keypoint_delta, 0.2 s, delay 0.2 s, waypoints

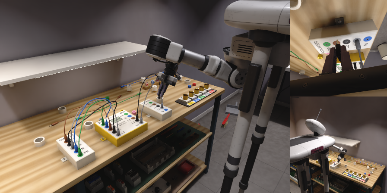R 88 508 1085, -39 87 -32, 72 7 -69, 11. Base. Camera 611, 0 43 90, 100 0 0

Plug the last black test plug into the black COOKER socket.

R494514474503491474487487488 B500500500
